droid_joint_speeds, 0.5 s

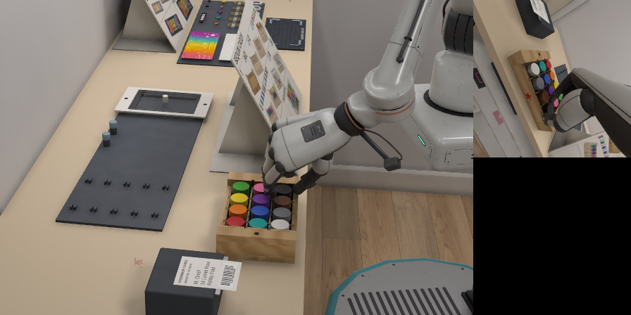R joints -48 22 122 -88 52 76, 514 260 60, 12 -45 -89, 98 17 4, 18, tips 21 38 176, 22 94 179, 9 61 101, -14 58 89, -31 57 80. Torso joints 523. Base. Camera 801 1549 859, -13 -86 -49, -99 13 2

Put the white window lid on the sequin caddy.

[0.00, -0.07, 0.00, 0.06, 0.03, -0.11, 0.86, 0.000, 0.000, 0.000, 0.000, 0.000, 0.000, -0.002, 0.002, 0.005, 0.000, 0.001, 0.006, 0.001, -0.002, 0.006, 0.000, 0.000, 0.000, 0.000]
